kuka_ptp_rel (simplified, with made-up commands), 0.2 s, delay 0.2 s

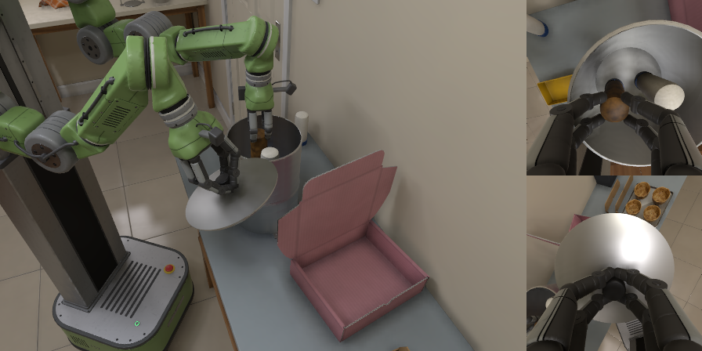R joints -3 -1 72 66 122 146 -121, 592 -168 365, 42 3 -91, -37 -91 -20, 0, tips 20 -5 144, 18 6 145, -18 5 145, -18 -6 145. L joints -8 3 90 13 50 -135 173, 555 134 259, 0 0 -100, 42 -91 0, 18, tips 20 16 144, 18 -18 146, -18 -21 146, -18 22 146. Torso joints 798. Base. Camera 832 -648 881, -24 69 -68, 95 32 -1

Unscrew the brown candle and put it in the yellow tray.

R: PTP_REL {A1 -0.02, A2 0.06, A3 -0.05, A4 -0.04, A5 0.01, A6 -0.03, A7 0.04}
L: PTP_REL {A1 0.05, A2 0.26, A3 -0.52, A4 1.25, A5 1.32, A6 -1.69, A7 -8.99}
L: GRIP(21.9)
L: SET_thumb({thumb_x 0.1, thumb_y 1.2, thumb_z 0.2})
